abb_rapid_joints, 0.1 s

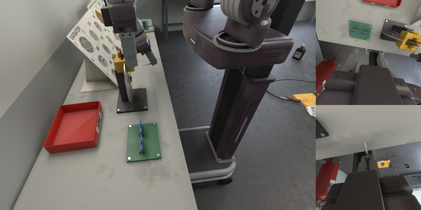R joints -13 58 -11 131 12 26 2, 282 -114 909, -41 0 -91, -2 -100 0, 12. L joints 7 2 18 117 0 43 -8, 360 228 1112, -1 0 -100, 0 -100 0, 56. Torso joints 791. Base. Camera 330 632 1303, -5 -73 -68, -99 11 -4
T_ROB_R: MoveAbsJ [-13.3,58.1,-11.3,130.8,12.4,26.4,1.9], vmax, fine, tool0;
T_ROB_R: g_MoveTo 12.4;
T_ROB_L: MoveAbsJ [7.4,2.2,17.8,117.2,0.1,43.1,-7.6], vmax, fine, tool0;
T_ROB_L: g_MoveTo 56.0;
Set_torso [791.3];
Set_base [0.0,0.0,0.0];

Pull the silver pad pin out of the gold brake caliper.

T_ROB_R: MoveAbsJ [-12.9,58.7,-11.3,129.9,12.0,26.6,2.0], vmax, fine, tool0;
T_ROB_R: g_MoveTo 0.0;
T_ROB_L: MoveAbsJ [7.4,2.3,17.7,117.1,0.1,43.2,-7.5], vmax, fine, tool0;
Set_base [-0.1,0.0,0.0];
